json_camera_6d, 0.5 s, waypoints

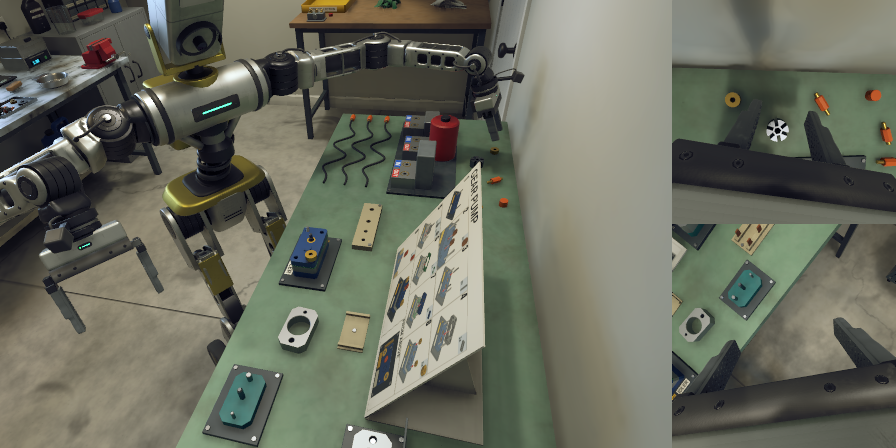R -340 126 649, 34 90 27, -80 43 -43, 110. L 459 -264 1181, 41 79 45, -42 60 -68, 51. Base. Camera 1558, -6 -76 -65
{"right": {"position": [-0.340, 0.126, 0.649], "rotation": [0.501, 0.072, -0.862, -0.796, 0.430, -0.427], "gripper": 0.110}, "left": {"position": [0.459, -0.264, 1.181], "rotation": [0.808, -0.089, -0.582, -0.422, 0.602, -0.678], "gripper": 0.051}, "base": [0.000, 0.000, 0.000]}

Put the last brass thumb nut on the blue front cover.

{"right": {"position": [-0.340, 0.126, 0.649], "rotation": [0.502, 0.073, -0.862, -0.796, 0.429, -0.427], "gripper": 0.110}, "left": {"position": [0.499, -0.258, 1.284], "rotation": [0.869, -0.397, -0.296, 0.035, 0.646, -0.762], "gripper": 0.051}, "base": [0.000, 0.000, 0.000]}
